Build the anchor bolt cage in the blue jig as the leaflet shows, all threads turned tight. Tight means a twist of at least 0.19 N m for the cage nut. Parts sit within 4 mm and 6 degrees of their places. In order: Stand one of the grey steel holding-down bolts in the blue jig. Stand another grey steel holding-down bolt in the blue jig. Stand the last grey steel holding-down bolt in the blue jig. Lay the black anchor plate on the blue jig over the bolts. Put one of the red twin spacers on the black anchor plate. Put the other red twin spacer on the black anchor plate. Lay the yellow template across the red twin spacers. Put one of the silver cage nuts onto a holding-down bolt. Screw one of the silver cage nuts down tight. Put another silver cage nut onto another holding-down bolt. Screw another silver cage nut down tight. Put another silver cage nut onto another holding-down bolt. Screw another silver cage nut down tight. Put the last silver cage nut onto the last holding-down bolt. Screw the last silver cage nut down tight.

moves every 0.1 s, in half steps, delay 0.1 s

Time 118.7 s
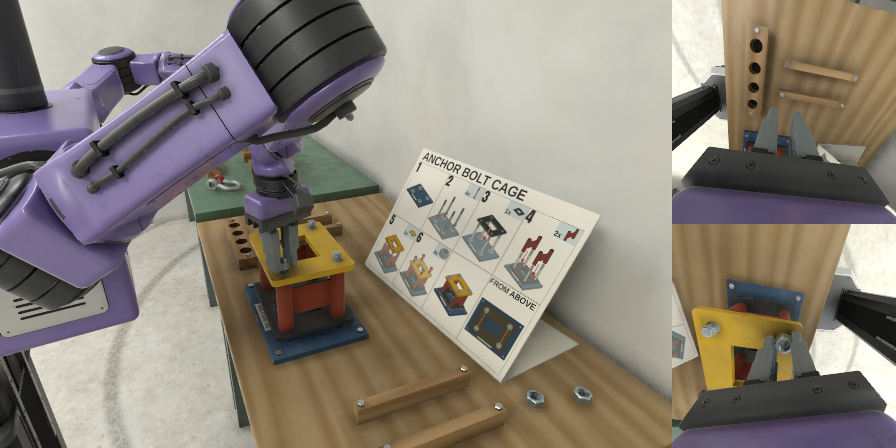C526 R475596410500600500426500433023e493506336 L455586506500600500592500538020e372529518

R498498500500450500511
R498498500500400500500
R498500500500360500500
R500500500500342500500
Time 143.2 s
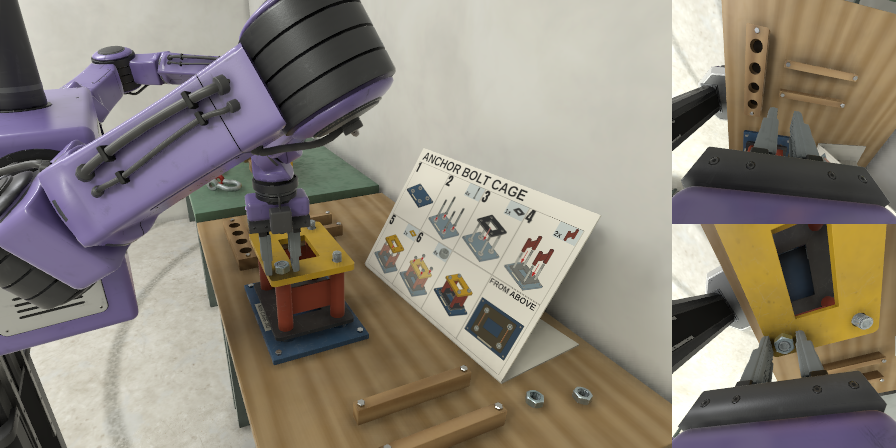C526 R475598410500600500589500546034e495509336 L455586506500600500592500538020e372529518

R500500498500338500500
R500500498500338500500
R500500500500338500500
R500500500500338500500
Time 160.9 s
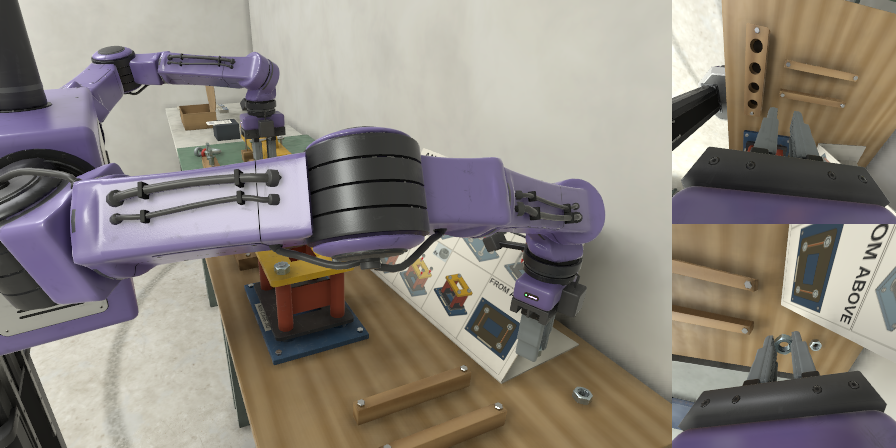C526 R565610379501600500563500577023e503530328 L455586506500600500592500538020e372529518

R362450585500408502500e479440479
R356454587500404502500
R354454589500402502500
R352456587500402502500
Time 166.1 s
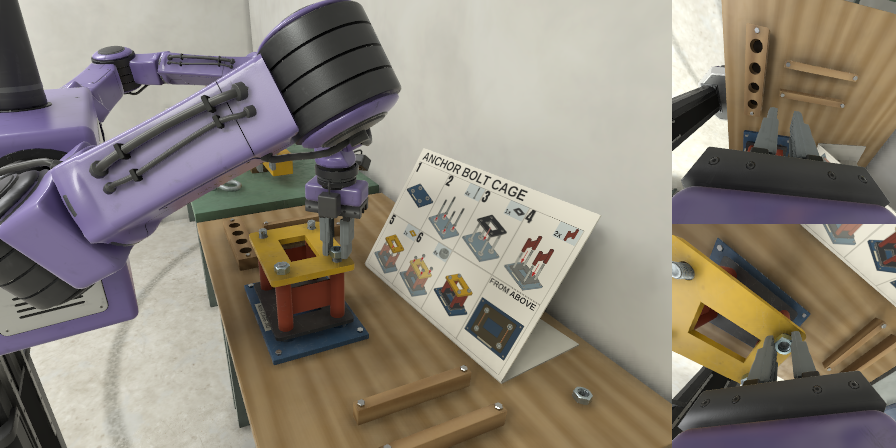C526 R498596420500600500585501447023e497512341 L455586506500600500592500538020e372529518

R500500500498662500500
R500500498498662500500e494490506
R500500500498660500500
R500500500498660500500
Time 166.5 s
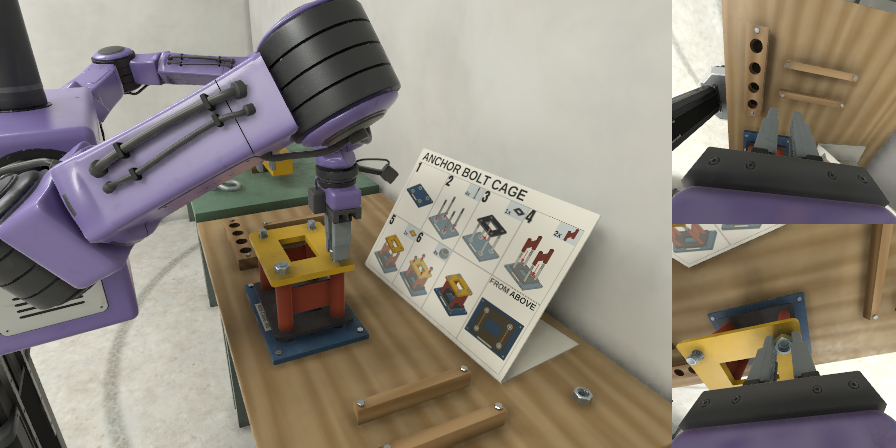C526 R498596420500600500514500401023e497511341 L455586506500600500592500538020e372529518

R500500500498662500500
R500500500498662500500
R500500500498662500500
R500500500498654500500
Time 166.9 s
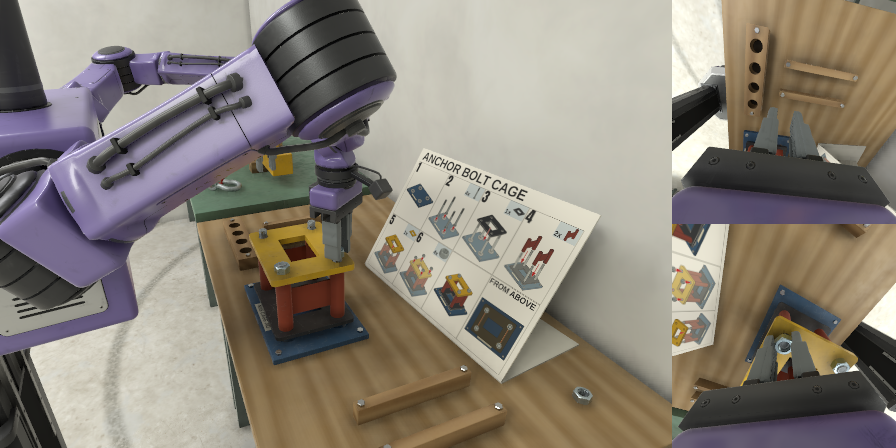C526 R498596420500600500433500426023e496511342 L455586506500600500592500538020e372529518

R500500500500614500500
hold
R500500500500528500500
hold
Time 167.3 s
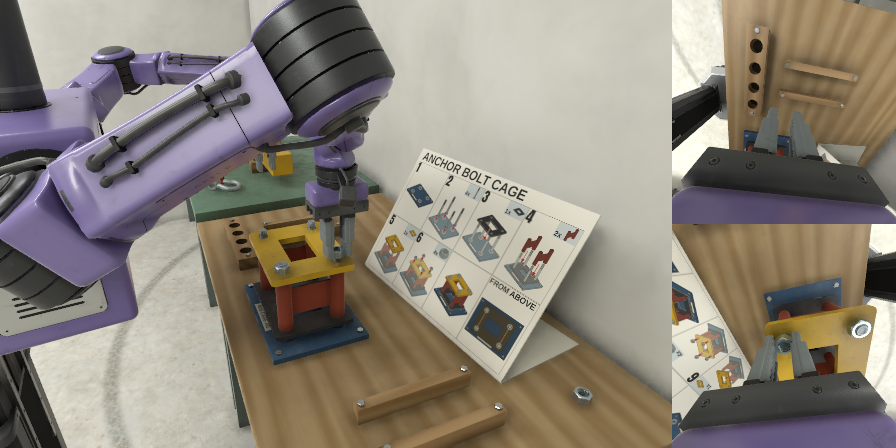C526 R498596419500600500406500466023e496510342 L455586506500600500592500538020e372529518

hold
hold
R498500500500450500511
R498500500500400502500
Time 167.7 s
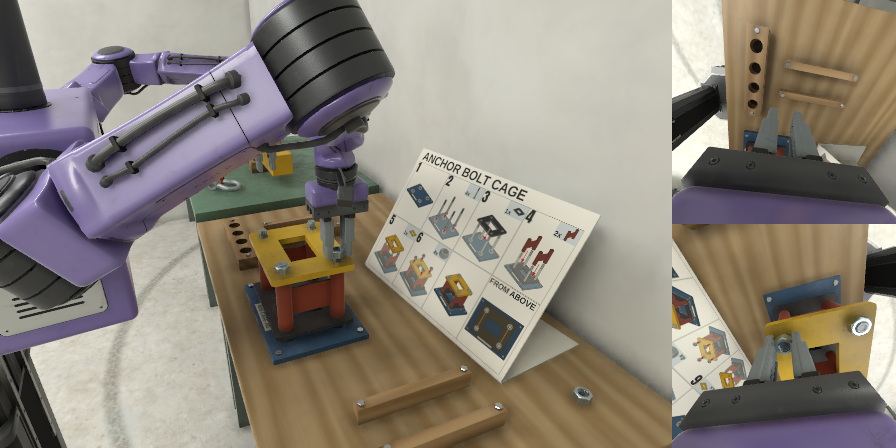C526 R498596419500600500406500467023e496510342 L455586506500600500592500538020e372529518

R498500500500358502500
R500500500500342500500
R500500498500338500500
R500500498500336500500
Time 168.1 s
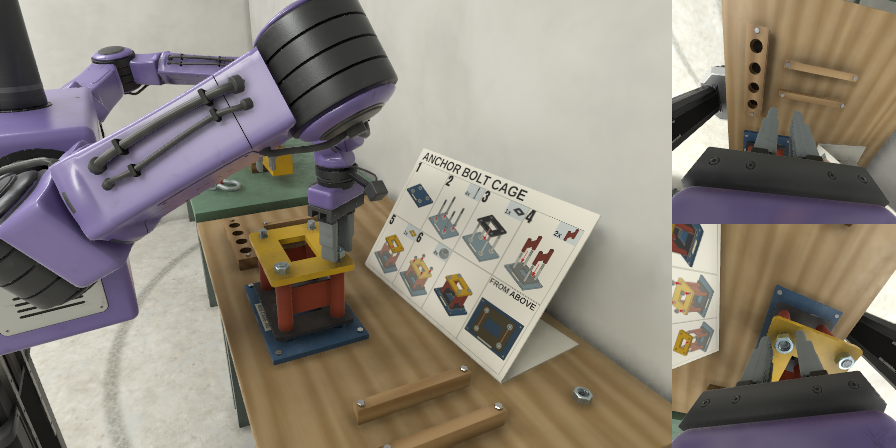C526 R498596420500600500461500408034e497511341 L455586506500600500592500538020e372529518

R498500500500334500500
R500500500500334500500
R500500500500334500500e500498500
R500500500500334500500
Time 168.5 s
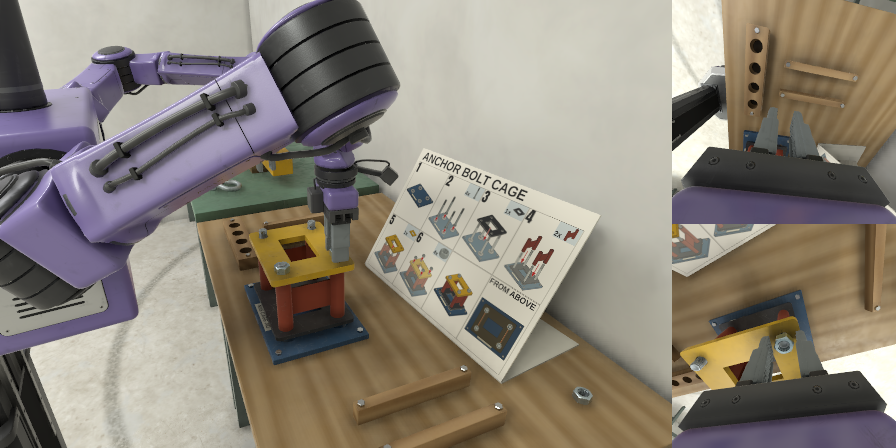C526 R498596420500600500547500412034e497512341 L455586506500600500592500538020e372529518

R500500500500334500500
R500500500500334500500
R500500500500334500500
R500500500500334502500
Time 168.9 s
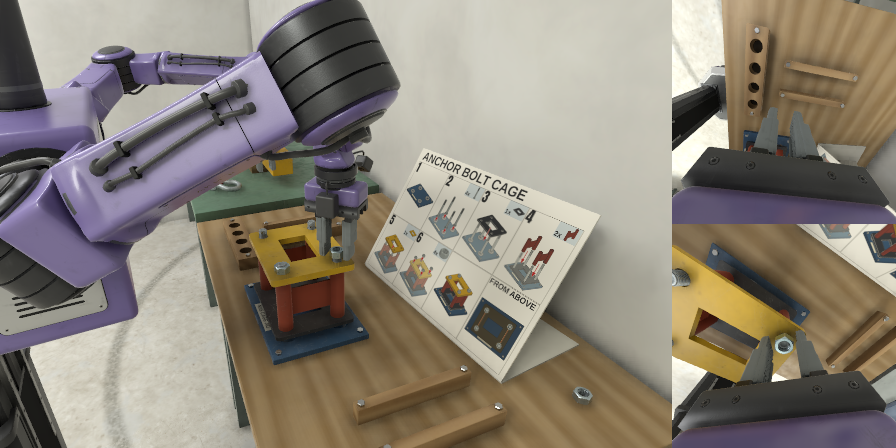C526 R498596420500600500598500481034e497512341 L455586506500600500592500538020e372529518

R500500500500334502500
R500500500500334502500
R500500500500334500500
R500500498500334500500
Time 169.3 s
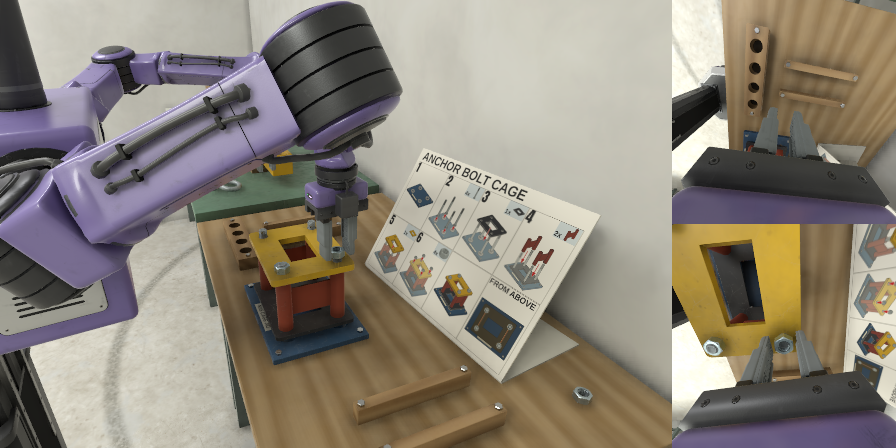C526 R498596420500600500576500565034e498513341 L455586506500600500592500538020e372529518

R500500498500334500500
R500500500500334500500
R500500500500334500500
R500500500500336500500
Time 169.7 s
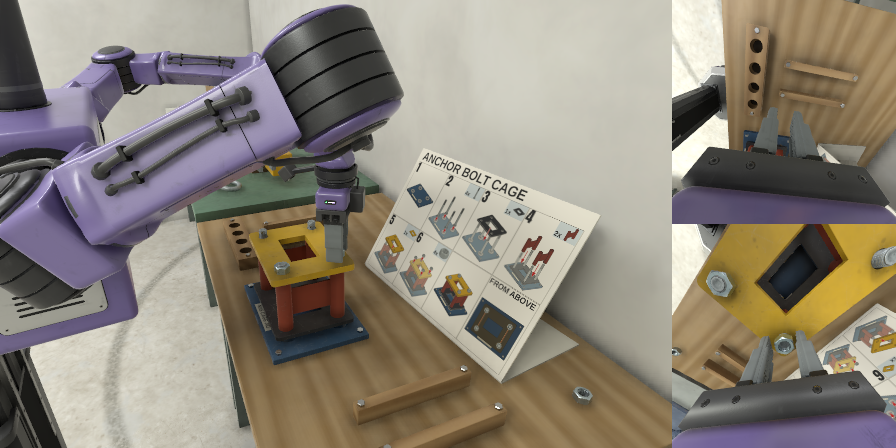C526 R498597419500600500508500600034e498513340 L455586506500600500592500538020e372529518

R500498500500350500500
R500498500500376500500
R500500500500446500500
R500500500500520500466
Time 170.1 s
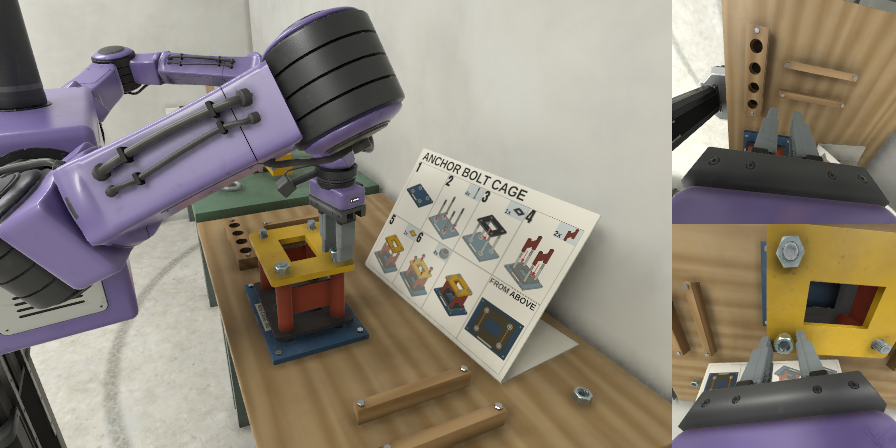C526 R498596420500600500433500575034e498514340 L455586506500600500592500538020e372529518

R500500500500590500500e496494502
R500500500500632500500
R500500500500652500500
R500500500500662500500
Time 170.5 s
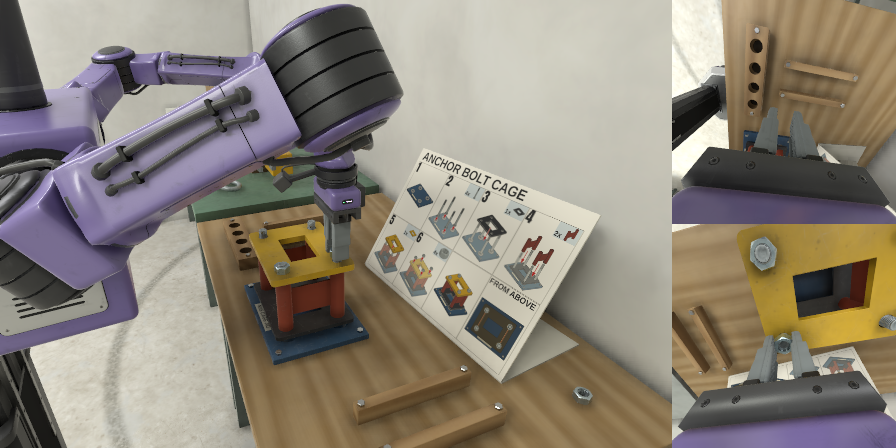C526 R498596420500600500484500599023e498513341 L455586506500600500592500538020e372529518

R500500500500664500500
R500500500500666500500
R500500500500666500500
R500500500500666500500
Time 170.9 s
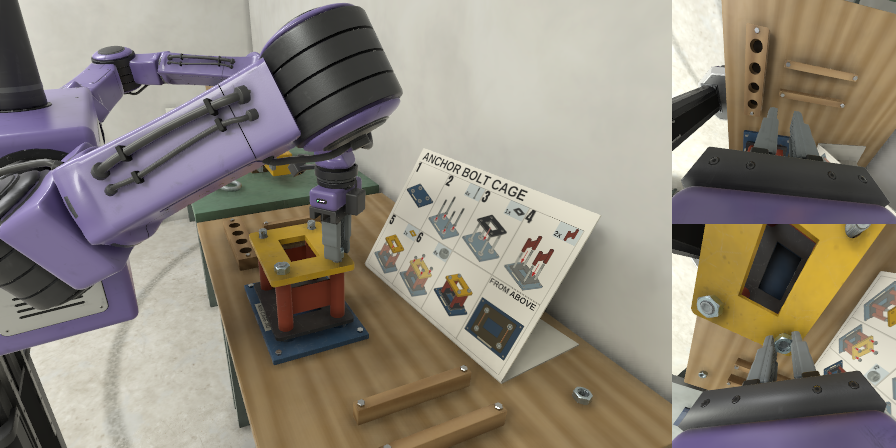C526 R498597420500600500566500575023e498513341 L455586506500600500592500538020e372529518

R500500500500666500500e496494502
R500500500500666500500
R500500500500666500500
R500500500500666500500
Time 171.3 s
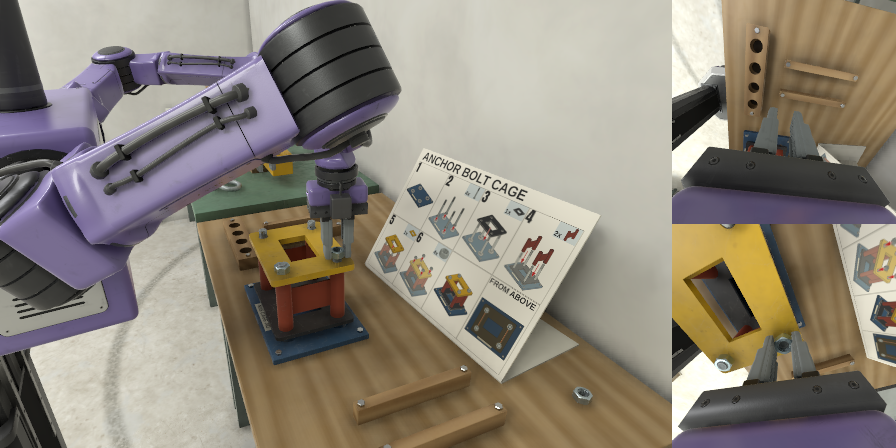C526 R498597420500600500600500495023e497512341 L455586506500600500592500538020e372529518

R500500500500666500500
R500500500500666500500
R500500500500666500500
R500500500500666500500
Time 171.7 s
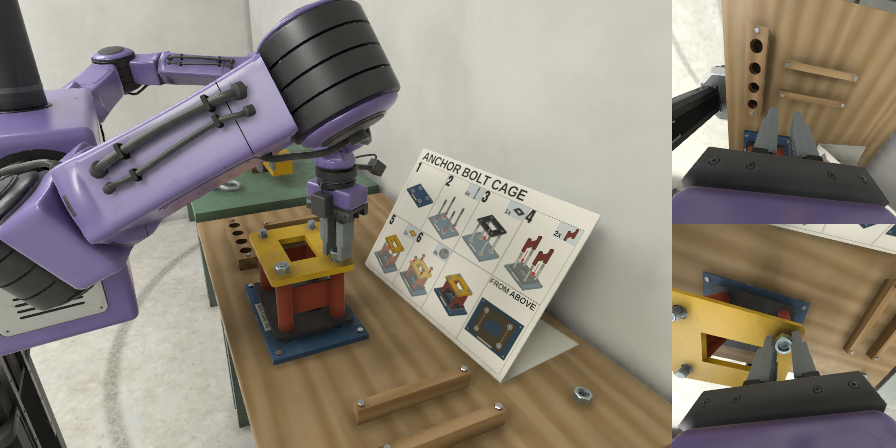C526 R498597420500600500559500419023e497512341 L455586506500600500592500538020e372529518

R500500500500666500500
R500500500500666500500
R500500500500668500500e496492506
R500500500500668500500
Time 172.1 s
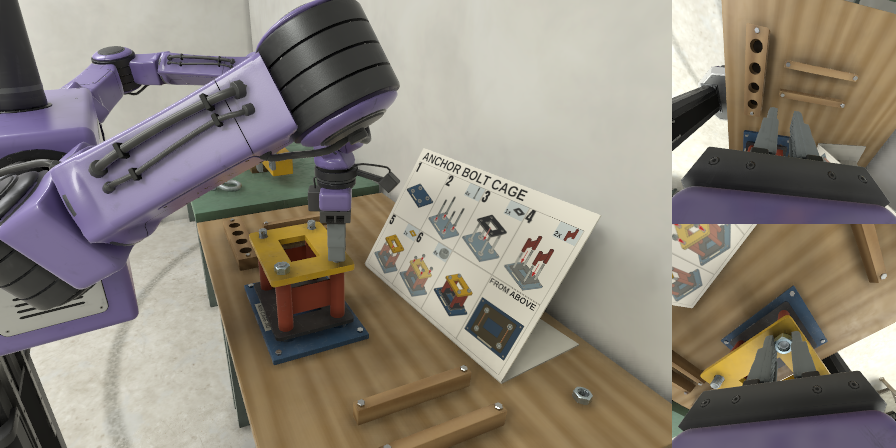C526 R498597420500600500473500404023e497512341 L455586506500600500592500538020e372529518

R500502500500666500500
R500502500500658500500
R500500500500616500500
R500500500500568500500
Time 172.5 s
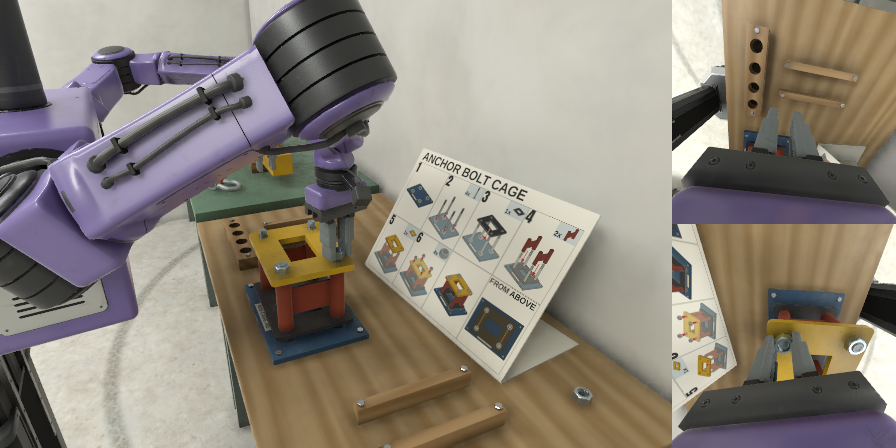C526 R498597420500600500410500456023e496511342 L455586506500600500592500538020e372529518

hold
hold
hold
hold
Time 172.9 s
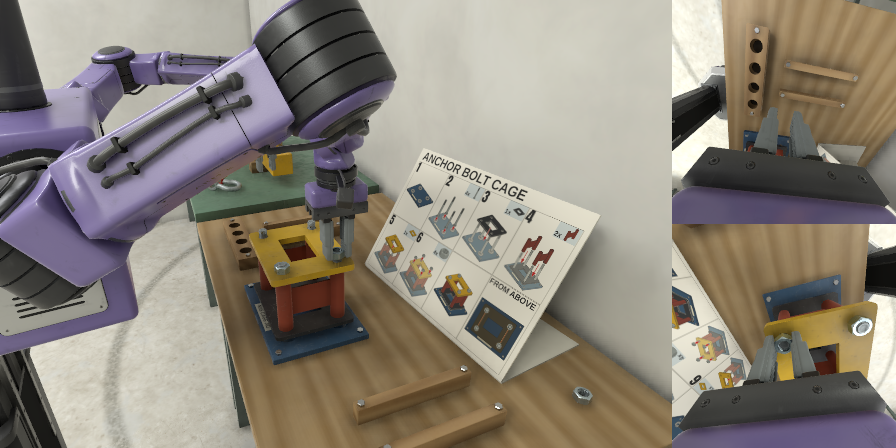C526 R498597420500600500406500467023e496511342 L455586506500600500592500538020e372529518

R500500498500450500511
R500500498500400500500
R500500498500360500500
R500500498500342500500
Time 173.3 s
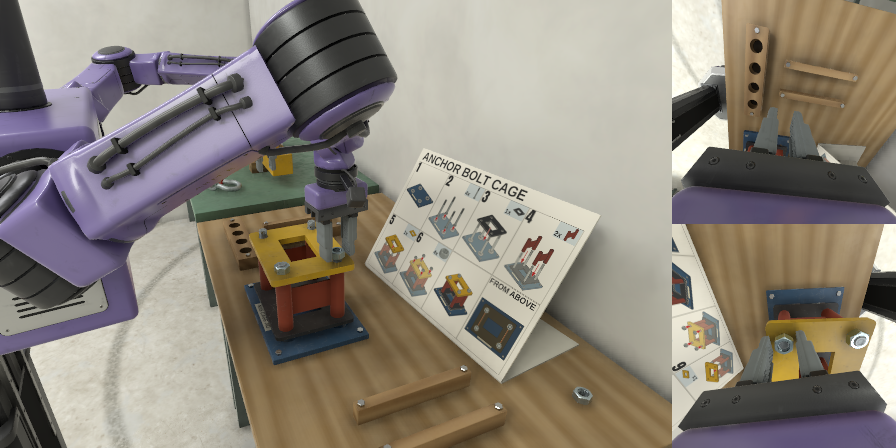C526 R498597419500600500425500433034e497511341 L455586506500600500592500538020e372529518

R500500500500338500500
R500500500500334500500
R500500500500334500500
R500500500500334500500
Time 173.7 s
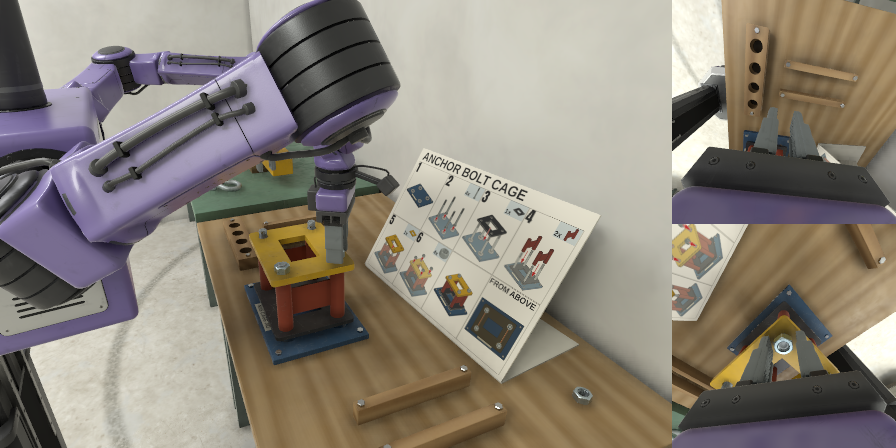C526 R498597419500600500504500400034e497512341 L455586506500600500592500538020e372529518

R500500500500334500500
R500500500500334500500e498498502
R500500500500334500500
R500500500500334500500
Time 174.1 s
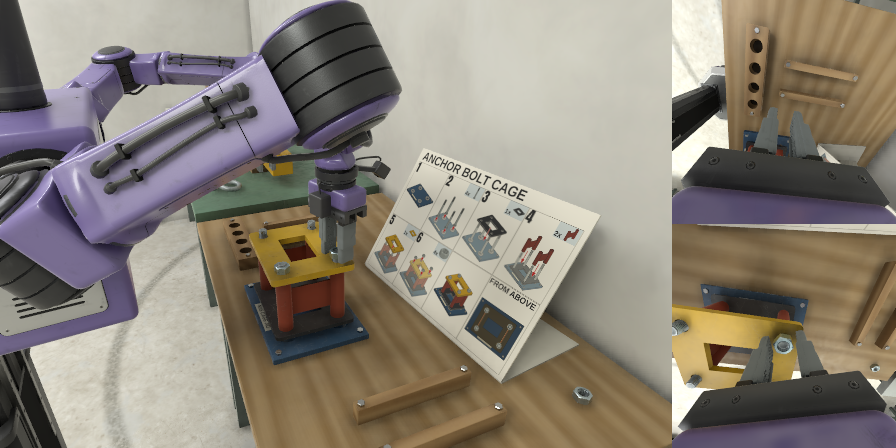C526 R498597419500600500581500441034e497512341 L455586506500600500592500538020e372529518

R500500500500334500500
R500500500500334500500
R500500500500334500500
R500500500500334500500
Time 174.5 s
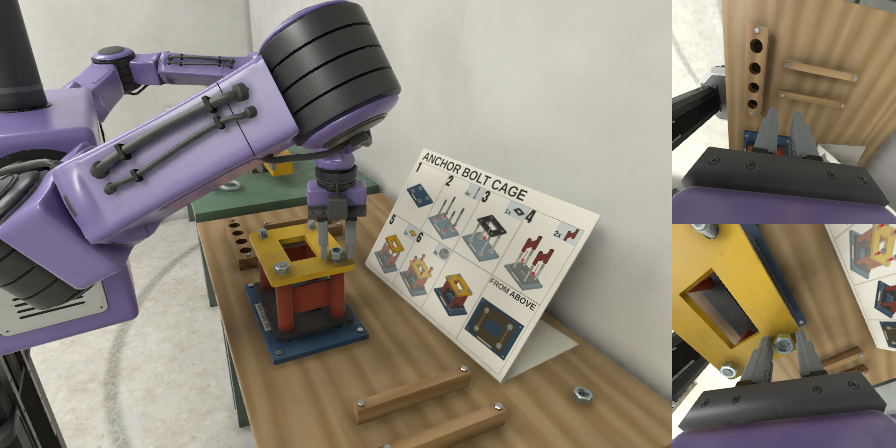C526 R498597419500600500599500515034e497513341 L455586506500600500592500538020e372529518

R500500500500334500500
R500500498500334500500
R500500498500334500500
R500500498500334500500
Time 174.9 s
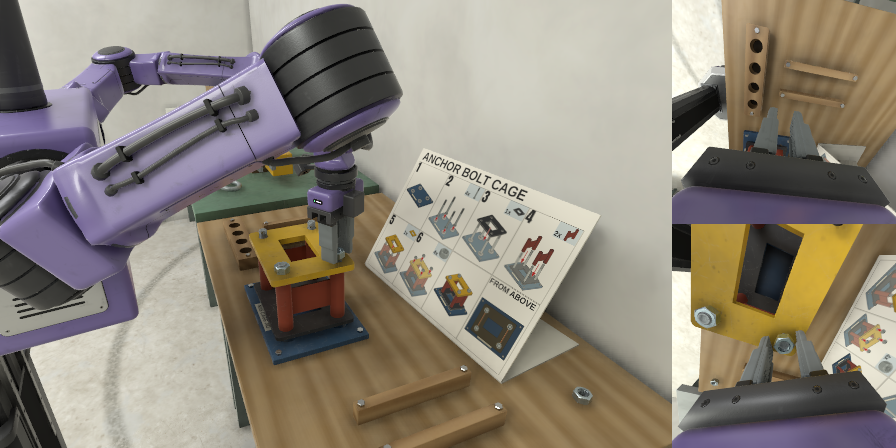C526 R498597419500600500540500592034e498513340 L455586506500600500592500538020e372529518

R500500500500334500500
R500500500500336500500
R500498500498350500500
R500498500498376500500
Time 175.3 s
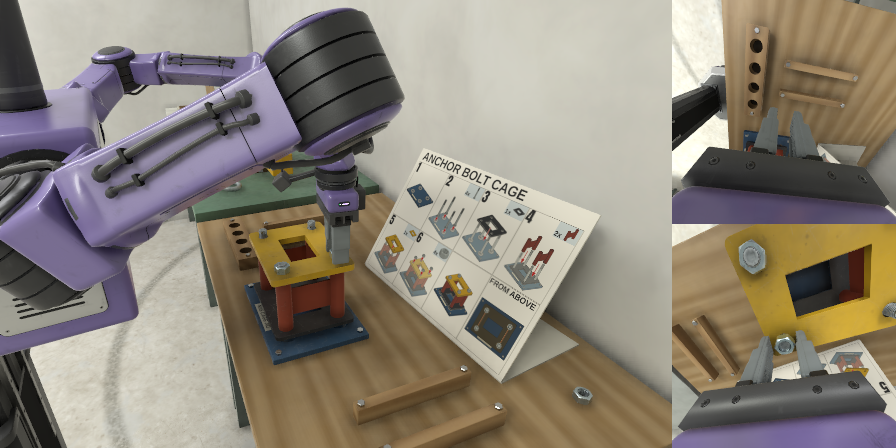C526 R498597419500600500464500593034e498514340 L455586506500600500592500538020e372529518

R498498500500446500500
R498500500500520500466
R500500500500590500500e498494502
R500500500500632500500
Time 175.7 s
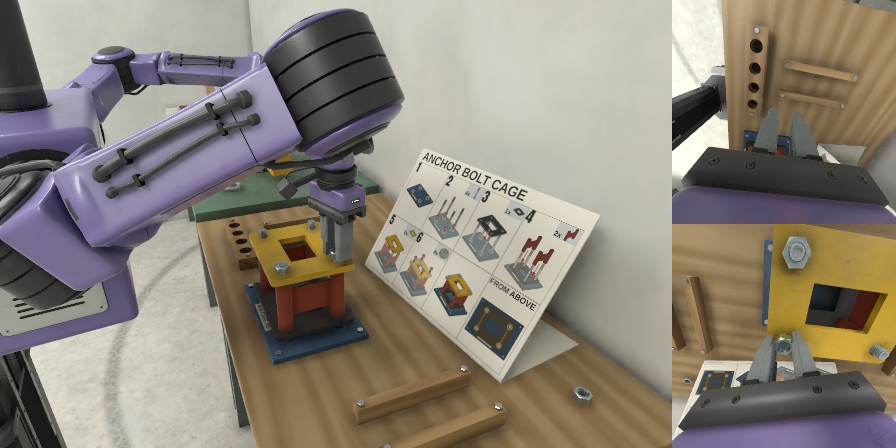C526 R498597419500600500447500585023e498514340 L455586506500600500592500538020e372529518

R500500500500654500500
R500500500500662500500
R500502498500664500500
R500502498500666500500
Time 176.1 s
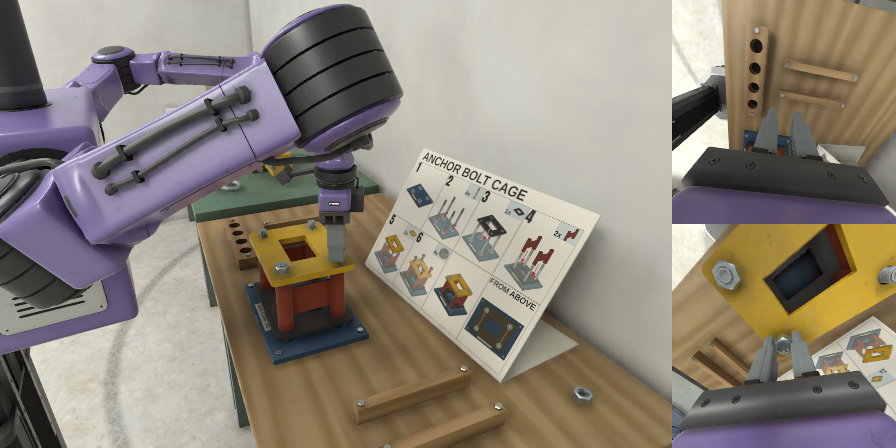C526 R498597420500600500517500599023e498513341 L455586506500600500592500538020e372529518

R500502498500666500500
R500502498500666500500e496494502
R500502498500666500500
R500502498500666500500
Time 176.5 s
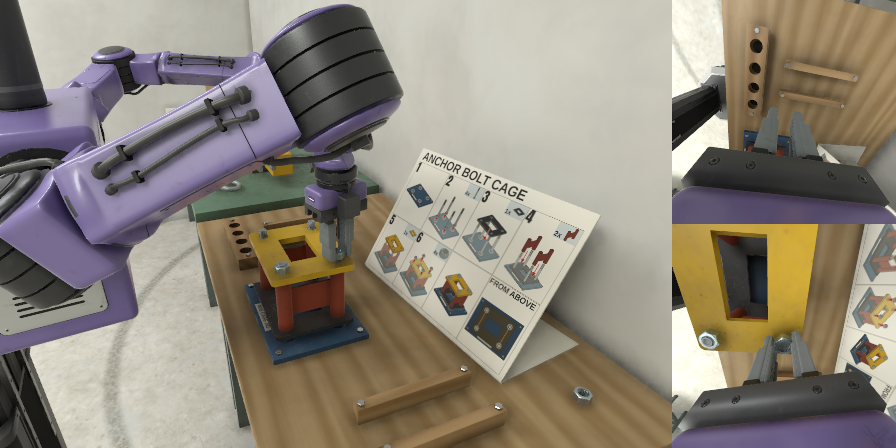C526 R498597420500600500592500539023e498513341 L455586506500600500592500538020e372529518

R500502498500666500500
R500502498500666500500
R500502498500666500500
R500502498500666500500
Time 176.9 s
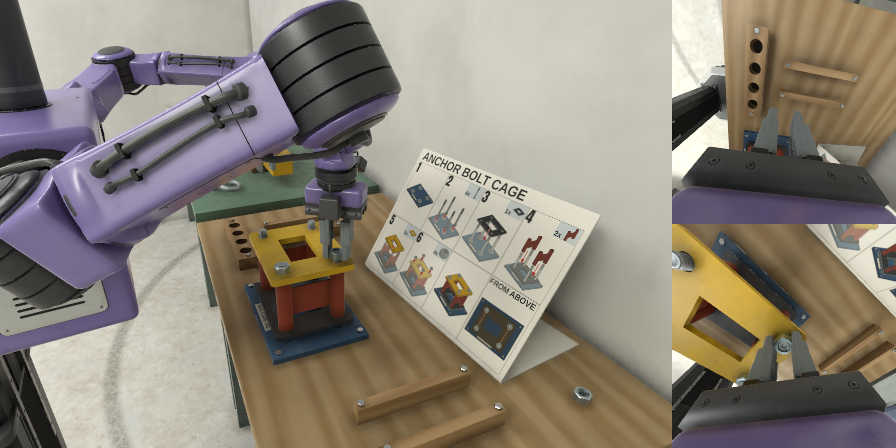C526 R498597420500600500588500452023e497513341 L455586506500600500592500538020e372529518

R500502498500666500500
R500502498500666500500
R500502498500666500500e496492504
R498502498500666500500
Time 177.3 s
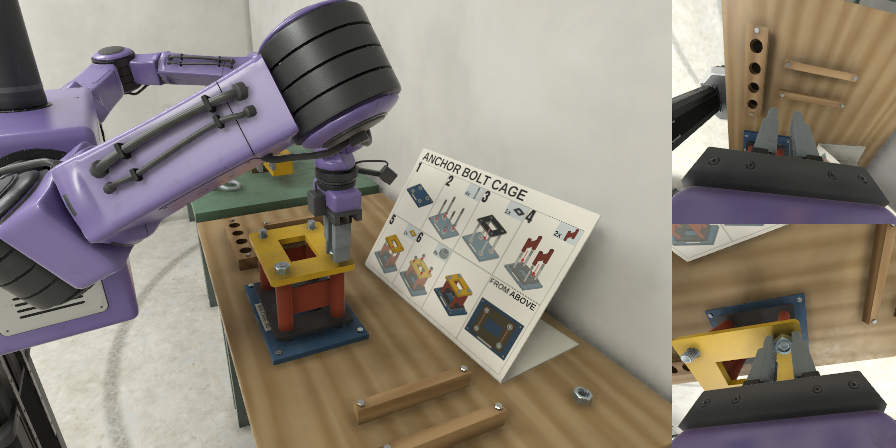C526 R498597420500600500518500402023e497512341 L455586506500600500592500538020e372529518

R498502498500666500500
R498502500500666500500
R500502500500666502500
R500502500500658502500
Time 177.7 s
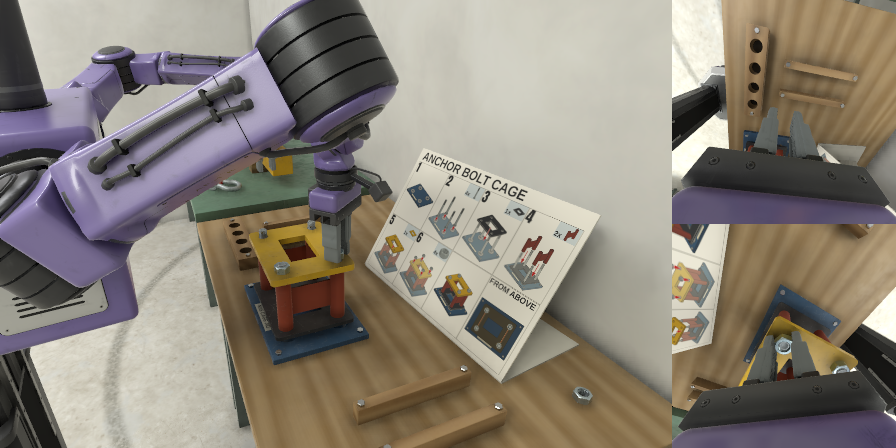C526 R498597419500600500434500425023e497511341 L455586506500600500592500538020e372529518

R500502500500618500500
hold
R500502500500530500500
hold
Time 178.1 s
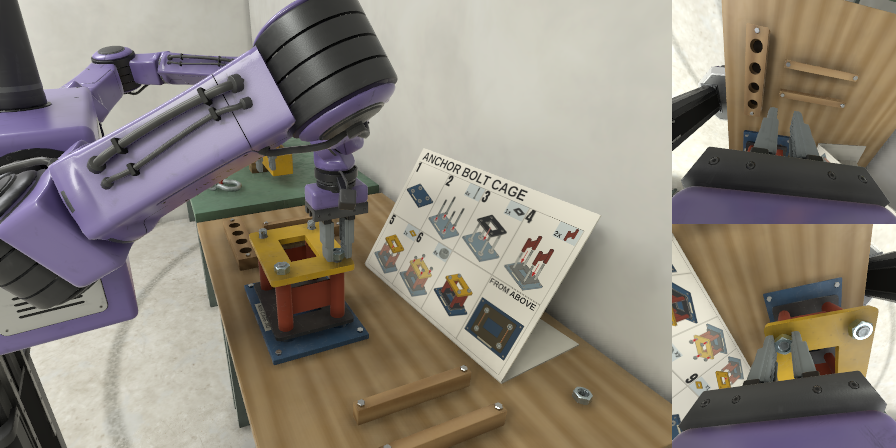C526 R498597419500600500406500466023e497511341 L455586506500600500592500538020e372529518

hold
hold
R500502500500450500511
R498502500500398500500
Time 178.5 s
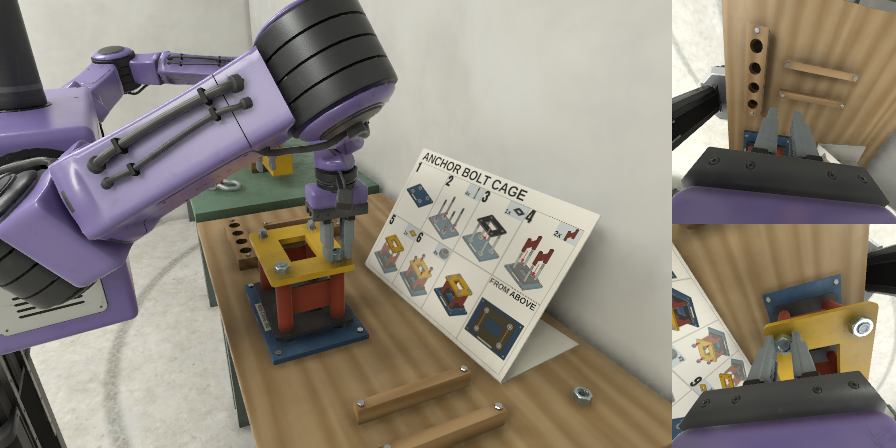C526 R498597419500600500405500467023e497511341 L455586506500600500592500538020e372529518

R500502500500356500500
R500500500500340500500
R500498500500336500500
R500498500500336500500
